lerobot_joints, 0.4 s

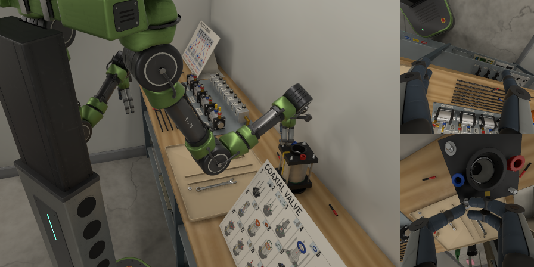R joints 26 21 97 35 -96 129, 575 -392 1043, -1 0 -100, -81 -59 1, 3, tips 0 -11 129, 12 11 131, -12 7 130. L joints 7 -6 131 -34 -99 -135, 414 320 1041, 0 0 -100, 42 91 0, 126, tips 0 75 145, 12 -74 147, -12 -74 147. Torso joints 735. Base. Camera -461 -785 1780, 66 51 -55, 61 -79 1
{"right_j1.pos": 25.8, "right_j2.pos": 20.8, "right_j3.pos": 97.4, "right_j4.pos": 34.7, "right_j5.pos": -96.2, "right_j6.pos": 128.7, "right_grip.pos": 3, "right_thumb_x.pos": 0.0, "right_thumb_y.pos": -11.4, "right_thumb_z.pos": 129.3, "right_index_x.pos": 11.5, "right_index_y.pos": 11.0, "right_index_z.pos": 131.3, "right_middle_x.pos": -11.5, "right_middle_y.pos": 6.9, "right_middle_z.pos": 129.6, "left_j1.pos": 6.7, "left_j2.pos": -5.7, "left_j3.pos": 130.5, "left_j4.pos": -33.6, "left_j5.pos": -99.1, "left_j6.pos": -134.9, "left_grip.pos": 100, "left_thumb_x.pos": 0.0, "left_thumb_y.pos": 75.2, "left_thumb_z.pos": 145.4, "left_index_x.pos": 11.5, "left_index_y.pos": -74.1, "left_index_z.pos": 146.5, "left_middle_x.pos": -11.5, "left_middle_y.pos": -74.1, "left_middle_z.pos": 146.5, "t1.pos": 734.9, "forward.pos": 0.0, "left.pos": 0.0, "turn_left.pos": 0.0}

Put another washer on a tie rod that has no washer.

{"right_j1.pos": 25.5, "right_j2.pos": 20.9, "right_j3.pos": 96.6, "right_j4.pos": 33.9, "right_j5.pos": -95.9, "right_j6.pos": 129.1, "right_grip.pos": 0, "right_thumb_x.pos": 0.0, "right_thumb_y.pos": -8.2, "right_thumb_z.pos": 127.8, "right_index_x.pos": 11.5, "right_index_y.pos": 5.6, "right_index_z.pos": 128.4, "right_middle_x.pos": -11.5, "right_middle_y.pos": 7.4, "right_middle_z.pos": 129.7, "left_j1.pos": 6.7, "left_j2.pos": -5.7, "left_j3.pos": 130.5, "left_j4.pos": -33.6, "left_j5.pos": -99.1, "left_j6.pos": -134.9, "left_grip.pos": 100, "left_thumb_x.pos": 0.0, "left_thumb_y.pos": 75.2, "left_thumb_z.pos": 145.4, "left_index_x.pos": 11.5, "left_index_y.pos": -74.1, "left_index_z.pos": 146.5, "left_middle_x.pos": -11.5, "left_middle_y.pos": -74.1, "left_middle_z.pos": 146.5, "t1.pos": 734.9, "forward.pos": 0.0, "left.pos": 0.0, "turn_left.pos": 0.0}
